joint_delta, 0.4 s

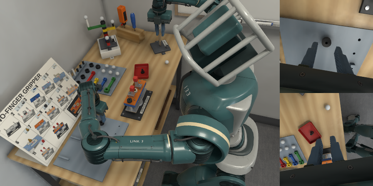R joints 129 76 -100 112 -70 111 -51, 353 -363 257, 1 0 -100, -100 0 -1, 18. L joints 94 24 -99 81 95 -83 -39, 522 101 64, 0 1 -100, -100 9 0, 38. Torso joints 317. Base. Camera 37 580 931, 30 -59 -75, -93 -35 -10

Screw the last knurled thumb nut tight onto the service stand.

L473497487496479528501500
